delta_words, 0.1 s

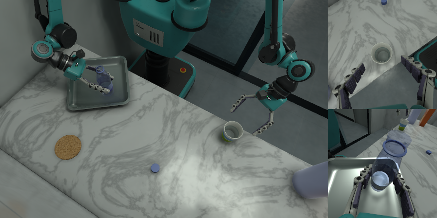R -203 750 503, 81 58 -12, -13 -1 -99, 54. L 337 719 326, -43 85 -31, -59 0 81, 104. Camera 821, 4 89 46, 100 -5 0

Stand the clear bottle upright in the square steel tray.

R down 3 away 1 tipleft 1 open 38 L right 0
